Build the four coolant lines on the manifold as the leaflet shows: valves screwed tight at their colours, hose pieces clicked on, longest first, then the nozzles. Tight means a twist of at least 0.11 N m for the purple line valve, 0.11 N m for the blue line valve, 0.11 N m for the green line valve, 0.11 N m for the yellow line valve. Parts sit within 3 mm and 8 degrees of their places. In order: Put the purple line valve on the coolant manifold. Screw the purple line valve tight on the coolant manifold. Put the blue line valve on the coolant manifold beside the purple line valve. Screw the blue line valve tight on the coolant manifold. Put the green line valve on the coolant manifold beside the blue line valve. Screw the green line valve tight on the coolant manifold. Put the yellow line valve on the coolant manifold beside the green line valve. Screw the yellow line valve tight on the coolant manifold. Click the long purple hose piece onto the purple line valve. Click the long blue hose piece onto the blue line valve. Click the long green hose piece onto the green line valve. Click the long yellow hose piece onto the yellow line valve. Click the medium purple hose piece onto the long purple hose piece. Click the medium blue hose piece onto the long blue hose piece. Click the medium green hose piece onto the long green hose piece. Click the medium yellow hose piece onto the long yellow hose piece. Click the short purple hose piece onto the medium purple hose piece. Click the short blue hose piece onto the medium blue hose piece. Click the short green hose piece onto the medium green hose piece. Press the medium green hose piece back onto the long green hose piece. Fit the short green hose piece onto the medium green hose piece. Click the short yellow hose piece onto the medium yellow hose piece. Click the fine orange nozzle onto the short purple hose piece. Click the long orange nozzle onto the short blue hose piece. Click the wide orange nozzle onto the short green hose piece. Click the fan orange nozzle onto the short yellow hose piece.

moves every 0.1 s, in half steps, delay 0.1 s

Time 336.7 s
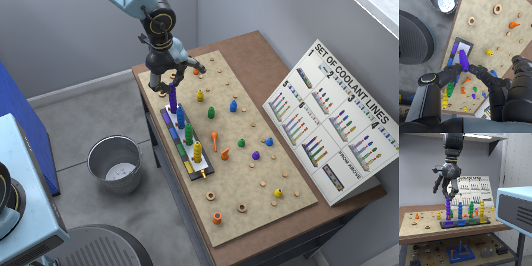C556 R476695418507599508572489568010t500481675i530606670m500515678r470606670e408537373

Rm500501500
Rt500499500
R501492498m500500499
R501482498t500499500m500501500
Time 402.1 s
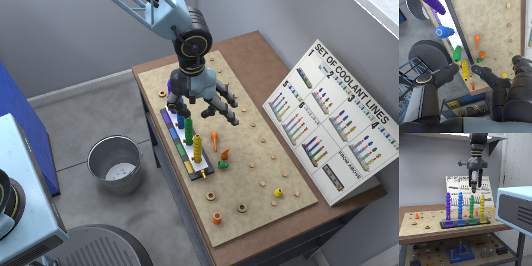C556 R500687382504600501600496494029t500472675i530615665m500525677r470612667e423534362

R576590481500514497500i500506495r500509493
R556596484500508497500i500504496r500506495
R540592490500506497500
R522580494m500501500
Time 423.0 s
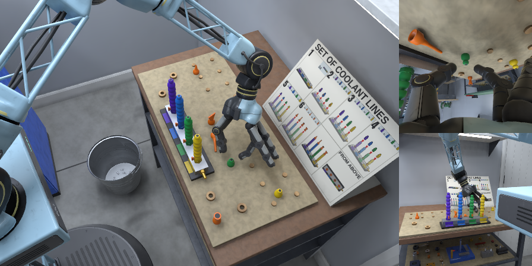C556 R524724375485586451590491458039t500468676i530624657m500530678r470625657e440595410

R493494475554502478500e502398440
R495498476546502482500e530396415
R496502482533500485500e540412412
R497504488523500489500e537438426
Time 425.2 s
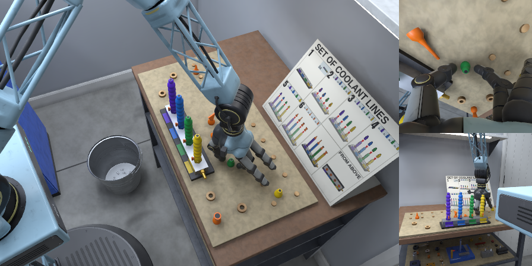C556 R522732370505600497588494453037t500468676i530624657m500530678r470624657e450570389

Rt500511500m500490500
Rt500513500m500489500
Rt500512500m500494500
Rt500503499m500497499
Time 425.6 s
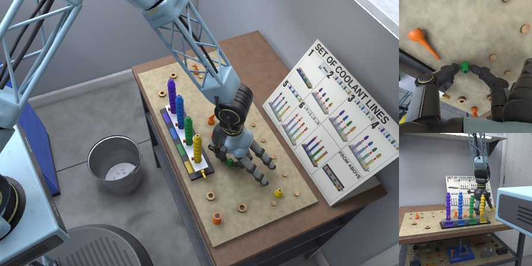C556 R522732370505600497588494453020t500476676i530624657m500520679r470624657e450570389

Rt500505497i500498502m500491496r500499501
Rt500508497i500496504m500488496r500497502
R501494498r500497503
R501480498i500498502m500490497r500498502
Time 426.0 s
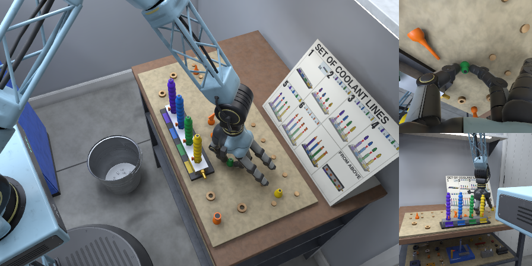C556 R522732370505600497588494453018t500477676i530623659m500518678r470623659e450570389

R497456500500498500500r500496503e473476500
R493436502r500498501e460464498
R485414507r500499501e443450493
R476396512500498500500r500498501e427438488
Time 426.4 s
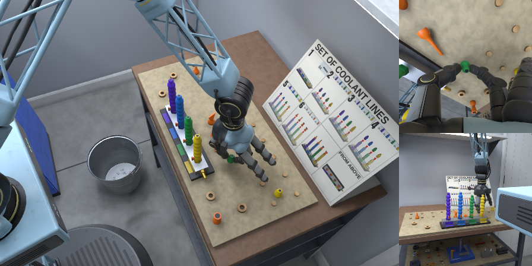C556 R522723370505600498589494454015t500479676i530621661m500517678r470618662e445565388

R463386517i500499500e413432483
R449388522499496502500r500498501e405432480
R438398527499494502500i500499501e402438478
R432408532499494502500i500497502
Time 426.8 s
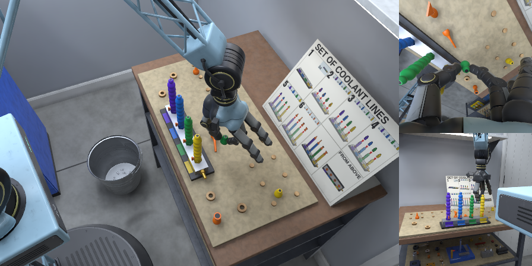C556 R514700374506600498589494455015t500479676i530619661m500517678r470616663e426550384

R429422532498494503500
R431436533498494503500
R436454530r500499501
R444470526499496502500
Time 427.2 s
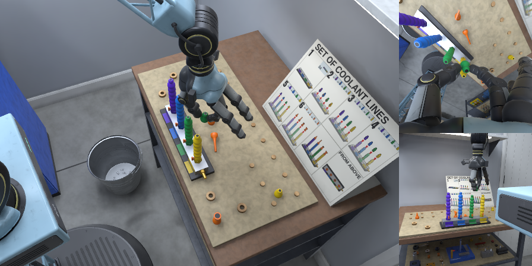C556 R499682381506600498591494459015t500479676i530616664m500517678r470617663e406538377

R459486519
R476500512499498502500
R488506506
hold
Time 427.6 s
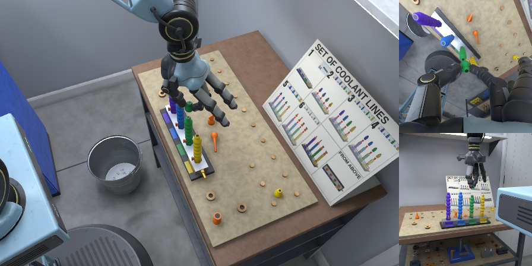C556 R490678385506600498592494461015t500479676i530616664m500517678r470616664e398535373

hold
R500500500
hold
hold
R498506499500500497500e491506508
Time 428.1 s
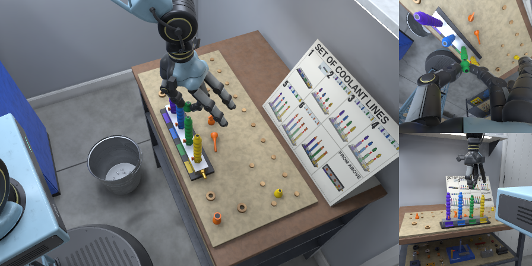C556 R490679386506600498592494461015t500479676i530616664m500517678r470616664e398535374

R498514499496500492500
R496528499496500489500
R497538498496500489500
R500536497496500492500
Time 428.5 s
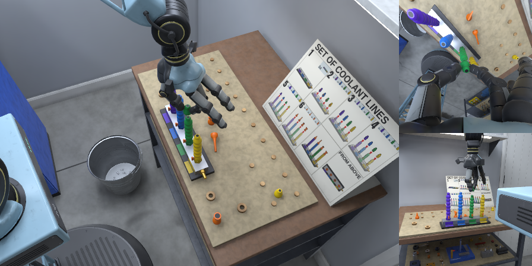C556 R489683386511599495592488462015t500479676i530616663m500517678r470616664e395537377

R500530500
R500524500
R501518498
R500516500
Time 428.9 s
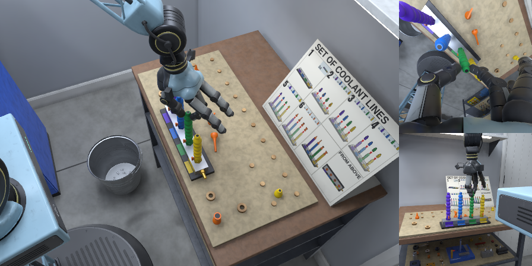C556 R489690385513599494591485462015t500479676i530616663m500517678r470616664e397540381

R500514500
R500516500
R500518500
hold
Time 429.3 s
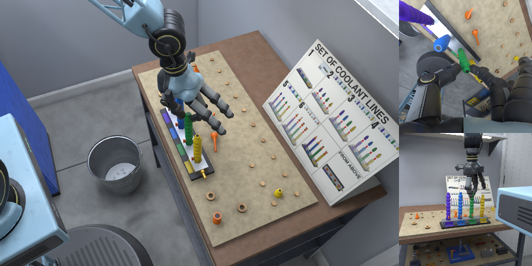C556 R489691385514599494591485462015t500479676i530616663m500518678r470616664e398541382

Rm500489497
R500510500t500507498
R500504500i500499501
R500496500m500488497r500499501
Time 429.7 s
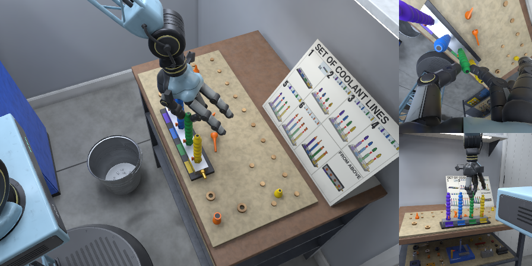C556 R489691385514599494591485462015t500479676i530616664m500518677r470616664e398541381

R501490498
hold
hold
Rt500508497i500499501m500489496r500499501
